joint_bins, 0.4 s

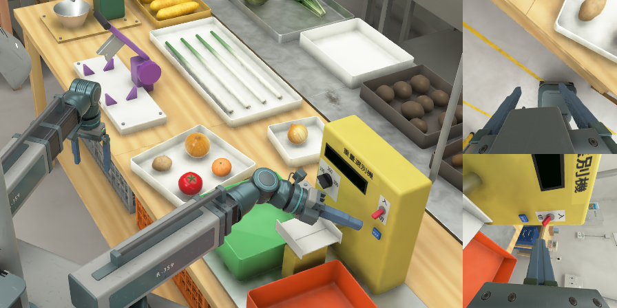R joints 20 9 9 115 55 -5, 512 -524 258, 29 -89 -34, -6 -38 92, 0. L joints 8 48 75 0 -90 0, 569 240 102, 0 0 -100, 13 -99 0, 80. Torso joints 664. Camera -738 -744 1432, 72 31 -62, 43 -90 4

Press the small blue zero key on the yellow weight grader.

129 128 128 130 128 127 1 128 128 128 128 128 128 255 96
